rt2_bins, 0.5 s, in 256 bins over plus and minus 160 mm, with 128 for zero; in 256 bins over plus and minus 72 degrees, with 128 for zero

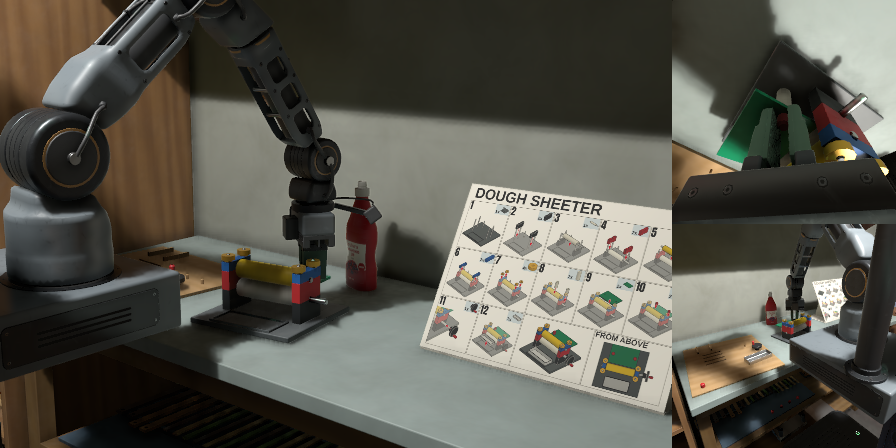R 484 -72 76, 0 0 -100, -57 -82 0, 12. Base. Camera -605 -1067 483, 74 64 -22, 66 -75 0

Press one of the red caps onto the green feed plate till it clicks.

0 128 128 123 128 128 128 255 128 128 128
